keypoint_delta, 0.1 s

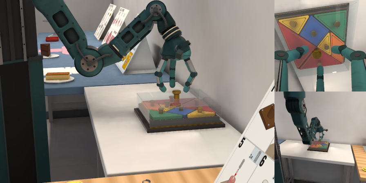R 112 328 1435, -4 100 2, -88 -5 46, 63, tips 0 -41 152, 34 20 152, -35 20 152. Base. Camera 439, 0 23 97, 100 2 0

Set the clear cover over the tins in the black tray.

R470473496513499499496503495t500497500i503502500m497502500 B500500500
